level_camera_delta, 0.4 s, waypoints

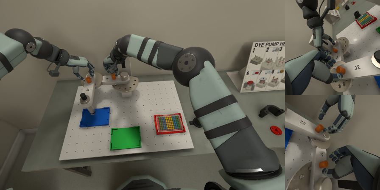R -149 470 494, 4 100 5, -82 0 58, 35, tips 12 15 104, 18 63 105, 3 63 105, -10 63 102. L -260 444 443, 1 100 0, -84 1 -55, 33, tips 13 -16 104, 17 -63 105, 3 -62 105, -11 -62 102. Base. Head -6 53. Camera 651, 0 80 60, 100 0 0

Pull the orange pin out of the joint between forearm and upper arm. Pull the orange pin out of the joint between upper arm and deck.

R499522502500500501486t500507500i500493500m500492500r500492500 L499521502500500501487t500494500i500506500m500508500r500508500 B500500500
